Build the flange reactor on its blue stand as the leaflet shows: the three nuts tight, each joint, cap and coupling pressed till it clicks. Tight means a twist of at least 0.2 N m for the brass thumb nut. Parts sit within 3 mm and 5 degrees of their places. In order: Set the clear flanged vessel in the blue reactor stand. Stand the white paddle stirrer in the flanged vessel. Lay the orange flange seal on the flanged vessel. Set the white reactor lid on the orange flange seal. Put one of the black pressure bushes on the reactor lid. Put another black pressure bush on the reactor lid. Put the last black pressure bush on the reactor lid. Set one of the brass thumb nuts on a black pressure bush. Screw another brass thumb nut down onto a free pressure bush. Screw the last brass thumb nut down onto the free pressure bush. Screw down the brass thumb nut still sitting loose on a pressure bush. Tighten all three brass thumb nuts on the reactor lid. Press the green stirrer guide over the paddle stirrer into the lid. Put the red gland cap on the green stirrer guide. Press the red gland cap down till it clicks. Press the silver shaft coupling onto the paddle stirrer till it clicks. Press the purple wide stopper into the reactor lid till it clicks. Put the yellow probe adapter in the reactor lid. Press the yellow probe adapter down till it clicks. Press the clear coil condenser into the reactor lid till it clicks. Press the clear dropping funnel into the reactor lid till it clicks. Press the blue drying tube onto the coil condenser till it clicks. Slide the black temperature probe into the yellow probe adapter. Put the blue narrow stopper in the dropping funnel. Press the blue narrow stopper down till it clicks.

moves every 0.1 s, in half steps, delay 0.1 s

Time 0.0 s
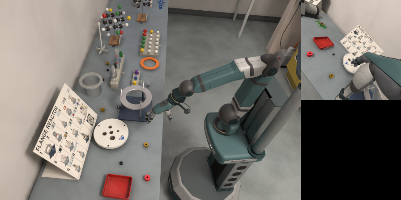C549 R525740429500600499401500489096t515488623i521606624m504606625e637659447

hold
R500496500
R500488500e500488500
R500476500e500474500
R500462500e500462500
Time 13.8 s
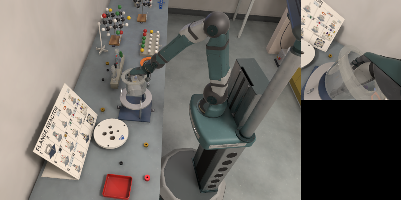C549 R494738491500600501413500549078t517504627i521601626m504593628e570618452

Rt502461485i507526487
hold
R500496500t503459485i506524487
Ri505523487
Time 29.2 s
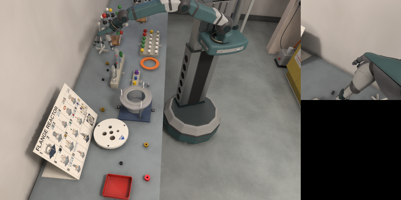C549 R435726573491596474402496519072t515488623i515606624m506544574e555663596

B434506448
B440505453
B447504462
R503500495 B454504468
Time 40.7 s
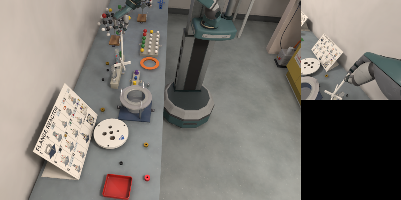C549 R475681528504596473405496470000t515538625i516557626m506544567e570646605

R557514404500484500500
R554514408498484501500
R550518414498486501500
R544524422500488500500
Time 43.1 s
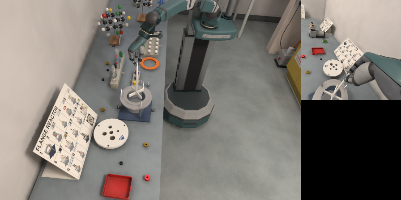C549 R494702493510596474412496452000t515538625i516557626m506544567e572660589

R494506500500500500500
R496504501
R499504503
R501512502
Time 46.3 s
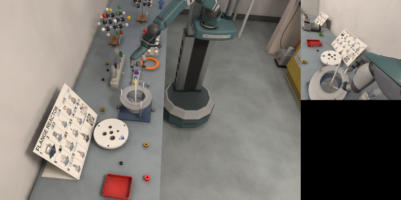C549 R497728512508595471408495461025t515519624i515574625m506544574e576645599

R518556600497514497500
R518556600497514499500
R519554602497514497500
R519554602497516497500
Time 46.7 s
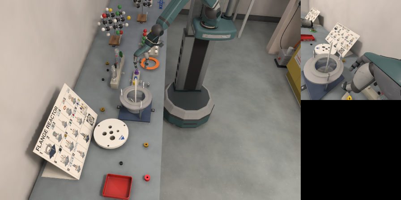C549 R501739533506594467404495471025t515519624i515574625m506544574e578638607

R518554600497516497500
R518554600497516497500
R518554600497518499500
R519554602497518499500
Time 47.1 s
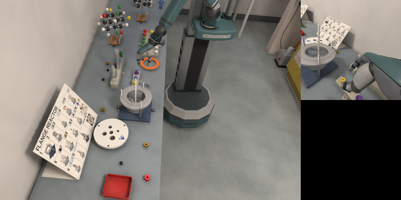C549 R505750553503593464402496483025t515519624i515574625m506544574e577636612

R519554602497518499500
R519554602497520499500
R519554602497520499500
R519554602497522499500
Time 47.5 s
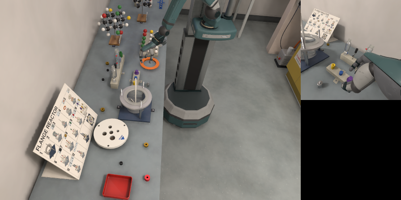C549 R509762574498592461400496497025t515519624i515574625m506544574e573637617

R519554602496522500500
R519554602496524500500
R520554600496524500500
R519552596497524499500
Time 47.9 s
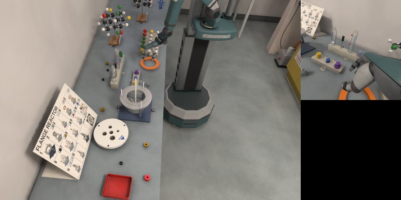C549 R513773594491591459401497514025t515519624i515574625m506544574e565642622

R515542580497520499500
R510530558498514501500
R504514533500508500500
hold
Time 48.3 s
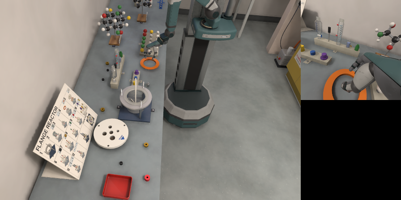C549 R515779606487590458403497524025t515519624i515574625m506544574e559646627

hold
hold
R503516501t500494500i500506500
R505532502t500491500i500509500
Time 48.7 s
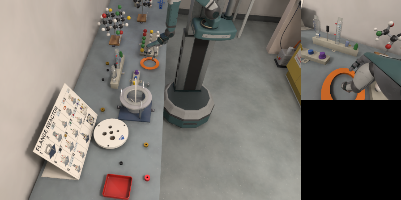C549 R515780607487590459403498525027t515518624i515576625m506544574e558647627

R506546504498500501500
R505548502499502503500
R503544503
R503534501500500500500
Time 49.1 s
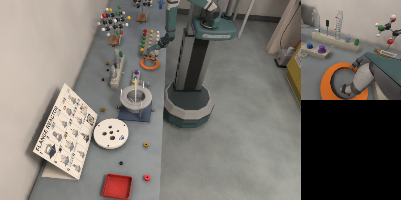C549 R516790608486590458403497525038t515510624i515583625m506544574e552657625

R500518500
R500506500
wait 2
R500500500t500488500i500511500
Rt500478499i500518500
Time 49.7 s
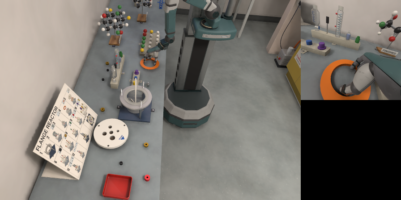C549 R516792608487590458403497525039t515510624i515584625m506544574e551659625

R500498500t500476497
Rt499478495i500514498
R501496502t499478494i500517496
R500492500t499478494i499521495
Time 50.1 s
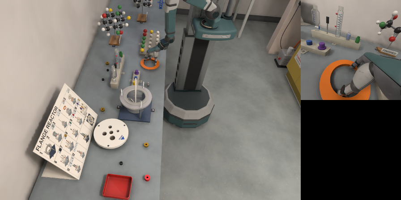C549 R516792607487590458403497525049t516502626i516587628m506544574e551658625

R499476496t500477493i500524493
R497458488500498500500i499528492
R493444466500492500500t500478493i499531491
R488438442500486500500t500477493i499534490
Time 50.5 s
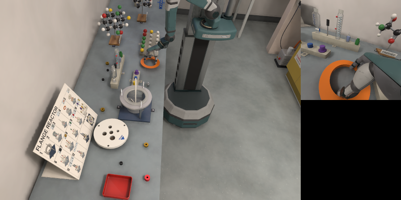C549 R516786606487590458403497524049t516501625i516586628m506544574e556651625

R482436421500482500500i500534488
R480436411500482500500i500535486
R480436407500482500500t499471492i500535485
R480434407500482500500t499469492i500535485
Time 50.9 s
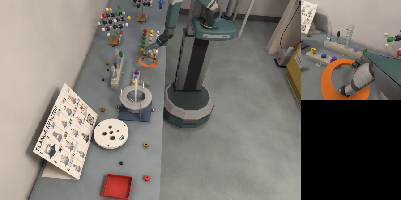C549 R513773590492590457401497512046t516507626i515592627m506544574e566641620

R479434405500484500500t500467491i501535484
R479436405498484501500t500465490i501536483
R481436404498484501500t500464489i501537482
R482434406500486500500t500462488
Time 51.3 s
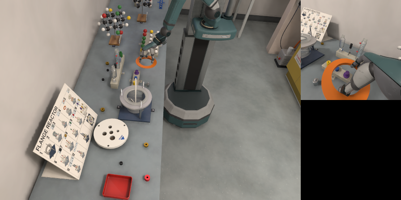C549 R508760571497590456400497500045t517508626i515594627m506544574e575636616

R483436408500486500500t500459487i500538482
R482436406498486501500t501458486i500538481
R482436406498488501500t502456484i500539480
R480436407500488500500t499455482
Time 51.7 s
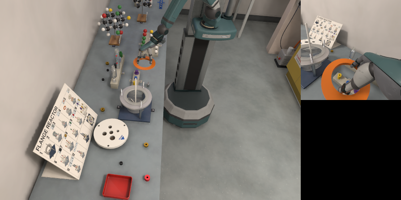C549 R505746552502590456401497490046t517507627i516592627m506544574e579634613

R480436407500488500500i500541480
R482436406498490501500
R482436406498490501500
R481436409500490500500i499541479
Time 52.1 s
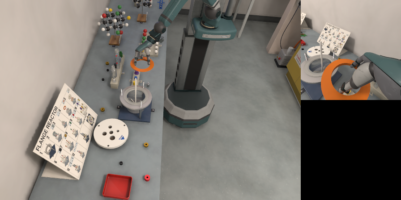C549 R501733532505590457402497482047t516506627i516591627m506544574e580636608

R481440404500490500500t499455481
R480446402498490501500t500455481
R479452399498490501500
R480460400498492501500
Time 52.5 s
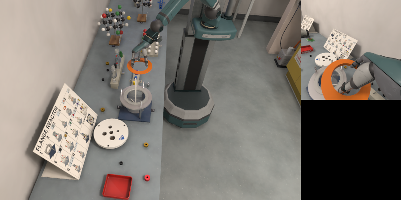C549 R497721513509590458403498475047t516506627i515591627m506544574e578643600

R482474410498492501500
R485492424498494501500t500454481
R489520451
R494550474498498501500t501454480
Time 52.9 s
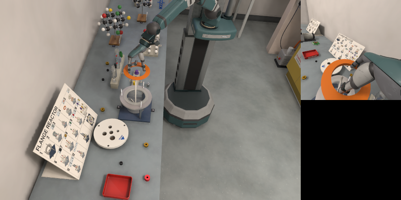C549 R493718495511590458405498470047t516506627i515591627m506544574e573655591

R498580490
R500602496
R500612500
R501606502i500543479
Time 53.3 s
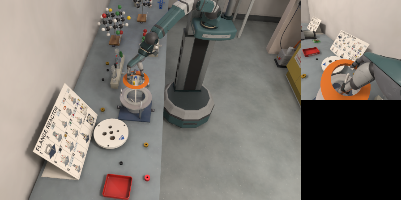C549 R493735493511590458405498470048t516504627i515590628m506544574e570664588

R501586502t501455481
R500560500
R500532500t500455481
hold
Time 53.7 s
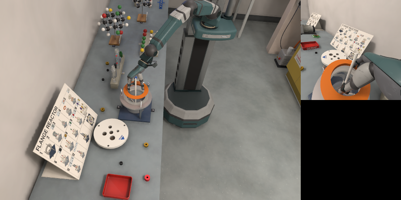C549 R493752493511590458405497470047t517505627i516590628m506544574e569670586

hold
hold
hold
hold
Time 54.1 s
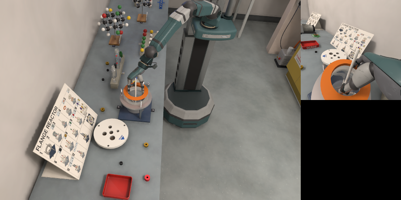C549 R493752493511590458405497470047t517505627i516590628m506544574e569670586

R501512502
R501524502
R500532500502500499500t500454481
R500530500
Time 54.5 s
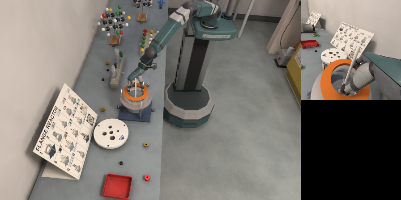C549 R493755493511590458405497470047t517505627i516590628m506544574e568673585

R501524502t500454480
R501518502t500453480
R500514500
R500512500
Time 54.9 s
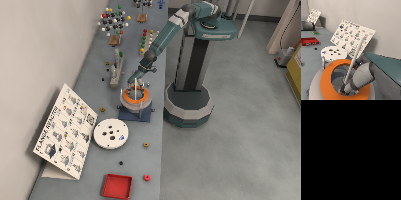C549 R493760493511590458405498470047t517505627i516590628m506544574e567675584

R500506500
hold
hold
hold
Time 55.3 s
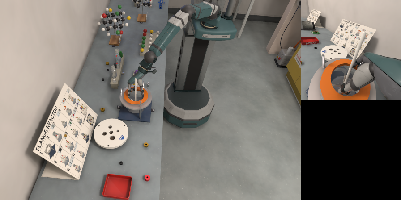C549 R493762493511590458405498470047t517505627i516590628m506544574e567676584

Rt499489496i499508496
R502498499t498497497i499500497
R502498499t498501498i499498498
Rt499506499i500497500
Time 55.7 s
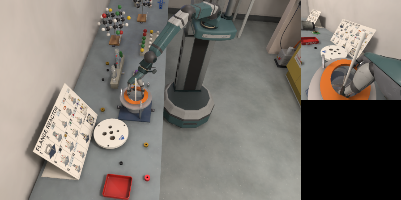C549 R493761493511590458405498470047t516504625i515588625m506544574e567676584

R500496500t500502500i500494500
R500492500t501513500i501483499m500500497
R500478500t501523498i502474496
R500460500t500503500i500498500m500500501
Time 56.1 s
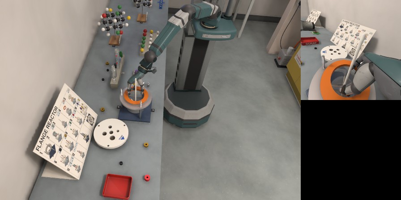C549 R493759493511590458405498470026t516517625i516571624m506544572e568674585

R500438500t499493500i499512501
R502424499
R502414499
R500412500
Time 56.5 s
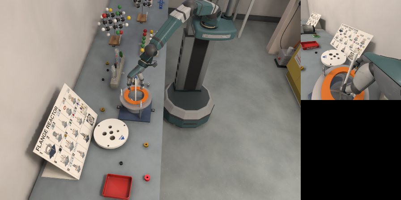C549 R493745493511590458405498470038t515511625i515583625m506544574e570666587

R500414500
R500414500
R502414499
R500416500
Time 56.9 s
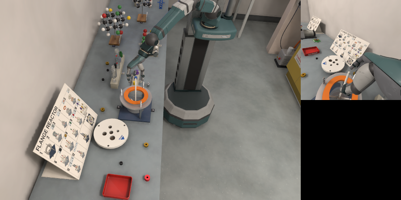C549 R493727493511590458405498470038t515510625i515583625m506544574e572659590

R500430500
R500448500
R501472497
hold
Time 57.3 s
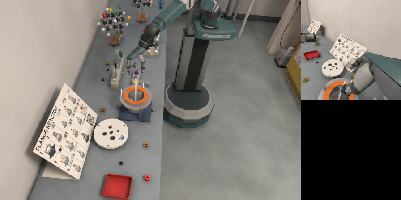C549 R493716493511590458405498470038t515510625i515583625m506544574e573656591

hold
R500500500
hold
B506500501
B516500502
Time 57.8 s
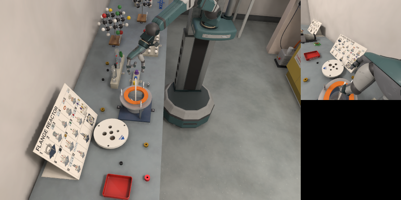C549 R493715493511590458405498470038t515510625i515583625m506544574e573656590

B529500504
B540500506
B550500507
B558500508
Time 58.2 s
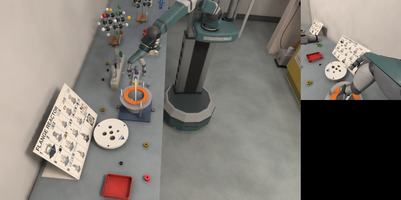C549 R496715479512590458405498469038t515510625i515583625m506544574e575656574

B564501509
B568501510
B569501509
B568500507
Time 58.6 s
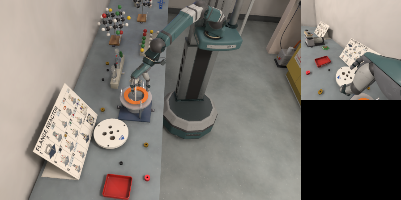C549 R502716449513590459406498466038t515510625i515583625m506544574e579656546

B564500508
B559500508
B551501508
B542500506
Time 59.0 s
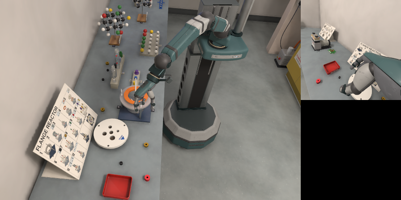C549 R508716420514590459407498464038t515510625i515583625m506544574e582656520

B531500503
B520500502
B509500502
B504500500
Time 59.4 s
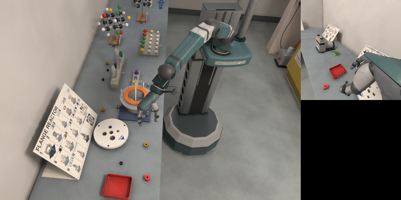C549 R511716407514590459407498463038t515510625i515583625m506544574e584656510

B507500497
B513500494
B520500492
B525500490
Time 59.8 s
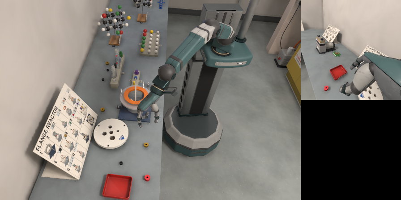C549 R510715405514590459407498464038t515510625i515583625m506544574e583656506

B531500489
B535500487
B541500485
B545499483
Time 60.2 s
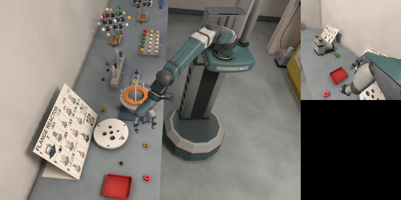C549 R505715395512590459406498467038t515510625i515583625m506544574e582656493

B550499482
B554499481
B558499481
R498500501 B561499478
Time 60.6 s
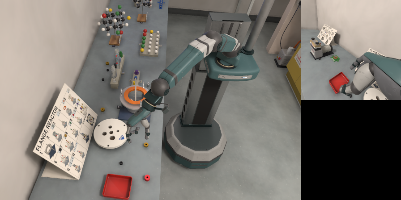C549 R497715381510590458404498472038t515510625i515583625m506544574e579656474

B565499477
R498500501 B568498476
B571498475
B573498475
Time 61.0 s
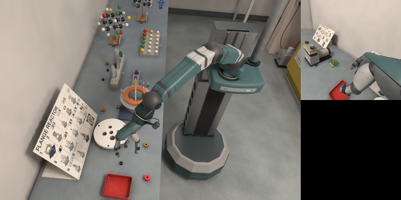C549 R485715364507590457402498479038t515510625i515583625m506544574e574656450

B575498475
B576498474
B578498473
B578498473
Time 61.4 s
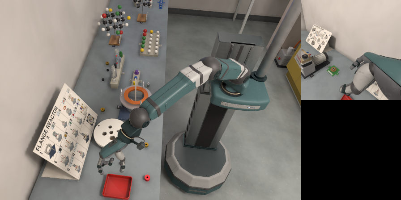C549 R472715344504590457401498486038t515510625i515583625m506544574e566656423

B579498473
B578498473
B578498473
B576498473
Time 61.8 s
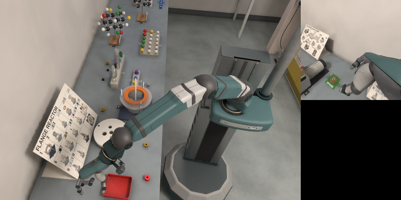C549 R455715325501590457400498494038t515510625i515583625m506544574e555656396

B575498474
B573498474
B571498476
B568498477
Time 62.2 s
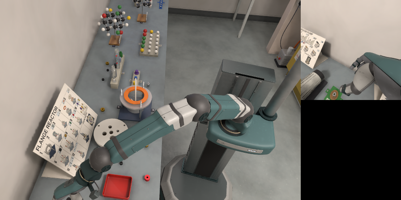C549 R438716308497590457400498502038t515510625i515583625m506544574e544656372

B565498478
B562499479
B559499481
B554499481
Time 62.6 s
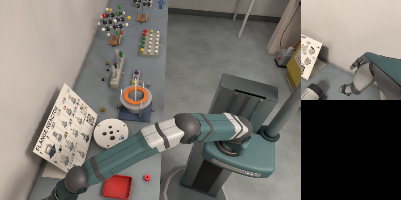C549 R423715294495590457400498508038t515510625i515583625m506544574e533656351

B550499482
R501498501 B546499484
B541499486
B536499488
